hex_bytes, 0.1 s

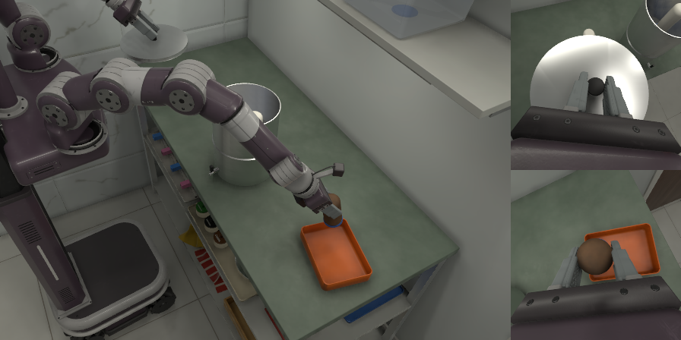R 231 876 701, 61 77 18, 27 0 -96, 47. L -288 707 1230, 67 74 -1, -1 0 -100, 27. Base. Camera 1051, 3 73 68, 100 -4 0

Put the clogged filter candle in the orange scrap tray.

7E785C85B7E08028289A0800800800800800800FF4800800800
